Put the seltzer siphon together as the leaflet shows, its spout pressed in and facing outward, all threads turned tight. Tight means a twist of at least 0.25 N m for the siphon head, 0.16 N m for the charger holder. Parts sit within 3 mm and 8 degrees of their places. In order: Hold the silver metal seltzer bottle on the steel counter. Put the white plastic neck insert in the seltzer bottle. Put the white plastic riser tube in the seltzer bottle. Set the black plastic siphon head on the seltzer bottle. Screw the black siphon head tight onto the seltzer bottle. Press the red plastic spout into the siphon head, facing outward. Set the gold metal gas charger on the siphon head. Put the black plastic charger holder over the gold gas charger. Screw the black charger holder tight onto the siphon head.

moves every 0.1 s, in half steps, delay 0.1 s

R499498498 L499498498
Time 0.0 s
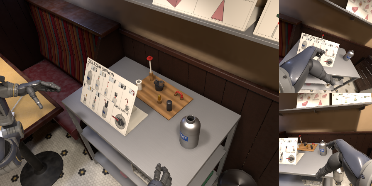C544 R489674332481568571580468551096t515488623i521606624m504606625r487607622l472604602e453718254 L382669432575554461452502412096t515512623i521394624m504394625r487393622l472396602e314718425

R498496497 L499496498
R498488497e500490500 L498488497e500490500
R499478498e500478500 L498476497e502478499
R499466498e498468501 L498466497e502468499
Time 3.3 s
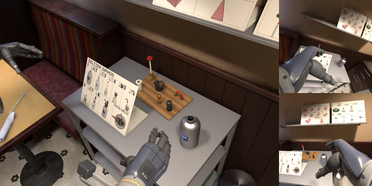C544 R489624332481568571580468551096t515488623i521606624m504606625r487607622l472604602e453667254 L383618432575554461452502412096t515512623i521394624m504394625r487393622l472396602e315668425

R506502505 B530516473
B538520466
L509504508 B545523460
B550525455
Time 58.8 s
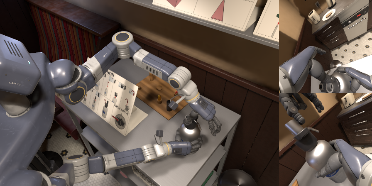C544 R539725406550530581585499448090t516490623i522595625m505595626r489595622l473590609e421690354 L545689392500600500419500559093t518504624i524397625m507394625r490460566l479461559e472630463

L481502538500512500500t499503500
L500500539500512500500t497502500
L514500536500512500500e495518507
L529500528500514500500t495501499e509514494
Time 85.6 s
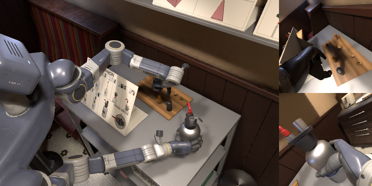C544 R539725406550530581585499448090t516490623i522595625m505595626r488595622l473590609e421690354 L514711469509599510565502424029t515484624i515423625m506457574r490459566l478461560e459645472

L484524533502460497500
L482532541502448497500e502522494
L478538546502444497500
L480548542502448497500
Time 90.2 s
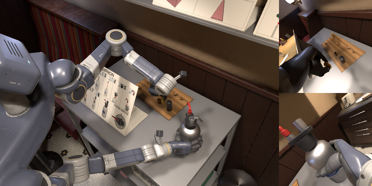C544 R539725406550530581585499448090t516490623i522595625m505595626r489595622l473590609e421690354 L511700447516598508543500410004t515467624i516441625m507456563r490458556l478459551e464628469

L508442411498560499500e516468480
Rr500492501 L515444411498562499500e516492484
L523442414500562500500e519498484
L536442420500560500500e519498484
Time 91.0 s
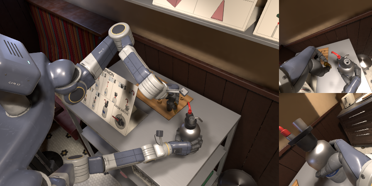C544 R539725406550530581585499448090t516490623i522595625m505595626r489595622l473590609e421690354 L524675410515599492453500412004t515467624i516441625m507455562r490457556l478458551e472619460

L562470463500540500500
L541496475500526500500
L519518486499512497500
L505518496
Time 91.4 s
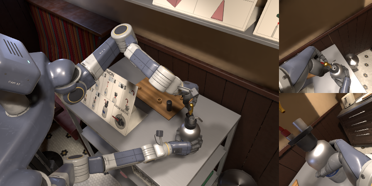C544 R539725406550530581585499448090t516490623i522595625m505595626r489595622l473590609e421690354 L538669402511599488429500429004t515467624i516441625m507455562r490457556l478458551e475619458

hold
hold
L498500499500500500500
hold
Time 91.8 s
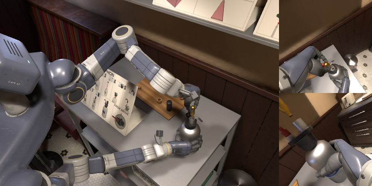C544 R539725406550530581585499448090t516490623i522595625m505595626r489595622l473590609e421690354 L538672401512598488428500430004t515467624i516441625m507455562r490457556l478458551e475621458

hold
L499504497502500501500
L501508496504500501500
L501514496
L498518496e503502495
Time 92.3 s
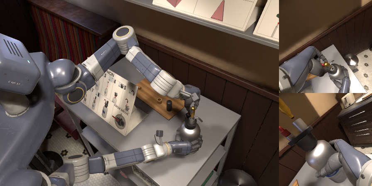C544 R539725406550530581585499448090t516490623i522595625m505595626r489595622l473590609e421690354 L539673401512599489428501430004t515467624i516441625m507455562r490457556l478458551e476621457

L497520498
L498520499
L499518497
L499514497
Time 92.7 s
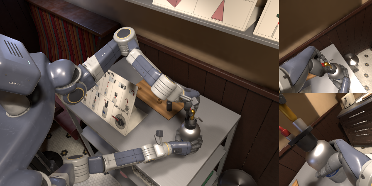C544 R539725406550530581585499448090t516490623i522595625m505595626r489595622l473590609e421690354 L539678401512599489428501430004t515467624i516441625m507455562r490457556l478458551e476622457

L498512499
L498510499
L498508499
L498506499
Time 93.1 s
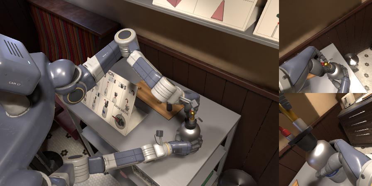C544 R539725406550530581585499448090t516490623i522595625m505595626r489595622l473590609e421690354 L539681401512599489428501430004t515467624i516441625m507455562r490457556l478458551e477624457

L499504497
hold
hold
L498498499t502486496i503516494
Lt501490497i502512496
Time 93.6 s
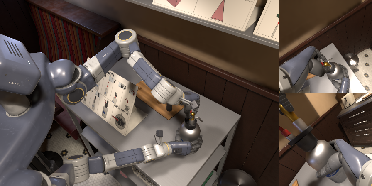C544 R539725406550530581585499448090t516490623i522595625m505595626r489595622l473590609e421690354 L539681401512599489428501430004t515467624i516441625m507455562r490457556l478458551e477625457

Lt500496499i500504499
Lt500501500i500499500
Lt500502500i500498500
Lt500503500i500497500
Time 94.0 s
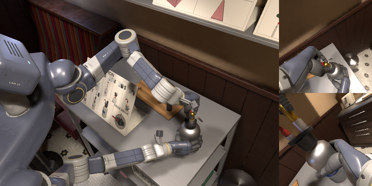C544 R539725406550530581585499448090t516490623i522595625m505595626r489595622l473590609e421690354 L539681401512599489428501430006t515469624i515440626m507455562r490457556l478458551e477625457

Lt500504500i499496500
Lt500511500i499488500m500501505r500502504l501502504
Lt500519500i500481500m500501504r500501504l500501503
Li500483500m500501507r500502507l501502505
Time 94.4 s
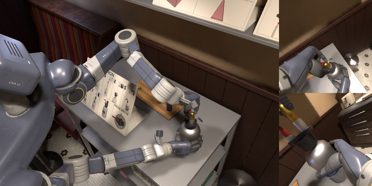C544 R539725406550530581585499448090t516490623i522595625m505595626r489595622l473590609e421690354 L539681401512599489428501430012t515473624i515435626m507455562r490457556l478458551e477625457

Lm499500506l500501503
Lm499500506r500500503
Lm500500504r500500502l500500502
Lr500500502
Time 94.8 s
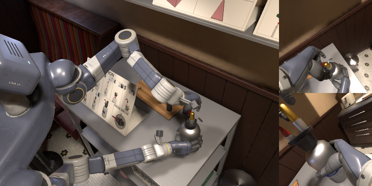C544 R539725406550530581585499448090t516490623i522595625m505595626r489595622l473590609e421690354 L539681401512599489428501430038t515490624i515417626m506456572r490460563l478460556e477625457

L498498499r500500502l501500502
L498494499
L498478499r500500501l501500501
L497460501500498500500l500500501e496476499
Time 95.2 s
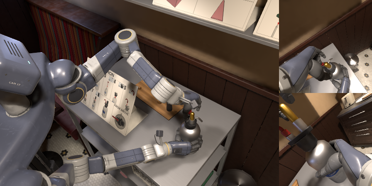C544 R539725406550530581585499448090t516490623i522595625m505595626r489595622l473590609e421690354 L539680401512599489428501430039t515491624i515416626m506457574r490459566l479461559e477624457

L493446517502492501500e488470506
L489446536501486503500e479470512
L483486559501480506500e474490523
L479532576501474506500e472512529
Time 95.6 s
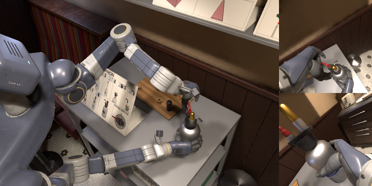C544 R539725406550530581585499448090t516490623i522595625m505595626r489595622l473590609e421690354 L537670407512599491434501425039t515491624i515416626m506457574r490460566l478461559e474619459

L477556582501470506500e474526531
L477556579502470504500e472526529
L477556579504472505500e472522527
L477556579503472507500e473526525
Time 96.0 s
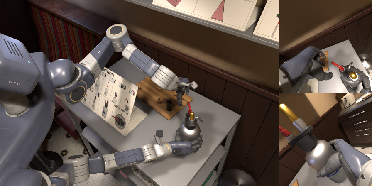C544 R539726406550530581585499448090t516490623i522595625m505595626r489595622l473590609e421690354 L532682425509599494452499412039t515491624i515416626m506457574r490460566l478461559e468623466

L477556579503470507500e475526522
L477556579503470507500e477526518
Rt496544502i498475500r499493500l501497501 L478556582502472504500e472526519
L479556580502472504500e473524518
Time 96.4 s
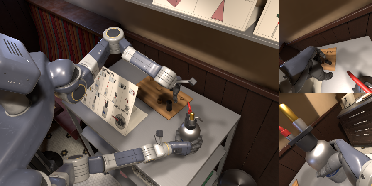C544 R539725406550530581585499448090t516490623i522595625m505595626r489595622l473590609e421690354 L527694444505600497472498404039t515491624i515416626m506457574r490460566l478461559e462628471

L477556579503472507500e478526514
L479556576503472507500
Rr500492501 L483556559502478504500
L489550541502484501500
